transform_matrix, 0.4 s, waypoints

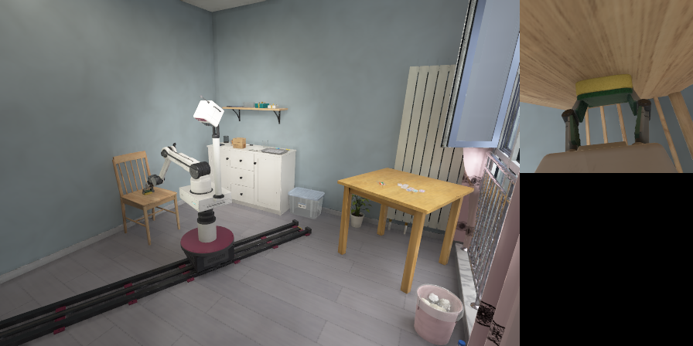R 227 -941 479, 14 -65 -75, 98 21 0, 72. Base. Camera 951 1947 1507, -60 -75 -29, -78 62 0
matrix: -0.153 0.979 0.137 0.227 0.735 0.205 -0.646 -0.941 -0.661 0.002 -0.751 0.479; gripper: 0.072
base: 0.000 0.000 0.000

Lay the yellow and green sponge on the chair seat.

matrix: -0.156 0.979 0.134 0.227 0.737 0.205 -0.644 -0.941 -0.658 -0.002 -0.753 0.478; gripper: 0.110
